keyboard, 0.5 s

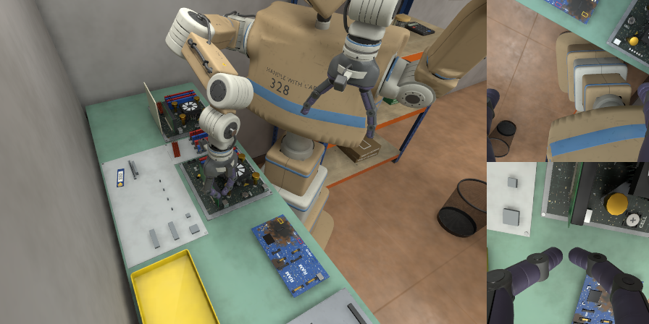R -40 607 486, -1 100 0, 80 0 60, 5, tips 0 -13 145, 0 8 148. L 216 367 501, 0 100 0, -85 0 53, 126, tips 0 75 146, 0 -74 147. Base. Camera 719, 2 71 71, 100 -3 0

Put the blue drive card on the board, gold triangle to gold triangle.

R> x5 thumb 0 2 1 index 0 -2 -1 L> a1 B 0 0 -0.1
